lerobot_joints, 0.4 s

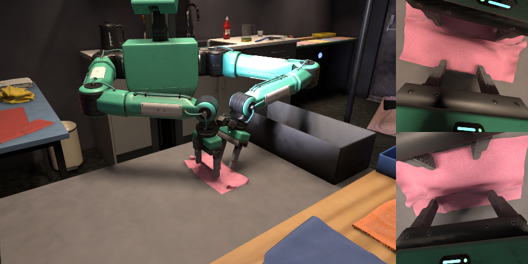R joints 85 -2 -91 75 86 -88 -39, 573 143 29, -1 1 -100, 90 43 -1, 100. L joints 86 58 -95 117 85 -63 -3, 538 213 27, 16 -30 -94, -88 -47 0, 60. Torso joints 450. Base. Camera 1437 32 534, -91 9 -40, 10 99 -2
{"right_j1.pos": 84.9, "right_j2.pos": -2.0, "right_j3.pos": -90.7, "right_j4.pos": 74.6, "right_j5.pos": 85.8, "right_j6.pos": -87.5, "right_j7.pos": -39.0, "right_grip.pos": 91, "left_j1.pos": 85.7, "left_j2.pos": 58.4, "left_j3.pos": -95.2, "left_j4.pos": 117.3, "left_j5.pos": 84.6, "left_j6.pos": -62.9, "left_j7.pos": -2.9, "left_grip.pos": 55, "t1.pos": 449.9, "forward.pos": 0.0, "left.pos": 0.0, "turn_left.pos": 0.0}

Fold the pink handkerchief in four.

{"right_j1.pos": 84.4, "right_j2.pos": -2.1, "right_j3.pos": -91.1, "right_j4.pos": 74.3, "right_j5.pos": 85.2, "right_j6.pos": -87.3, "right_j7.pos": -37.7, "right_grip.pos": 91, "left_j1.pos": 85.2, "left_j2.pos": 58.0, "left_j3.pos": -95.4, "left_j4.pos": 117.0, "left_j5.pos": 84.0, "left_j6.pos": -62.4, "left_j7.pos": -2.7, "left_grip.pos": 55, "t1.pos": 449.9, "forward.pos": 0.0, "left.pos": 0.0, "turn_left.pos": 0.0}
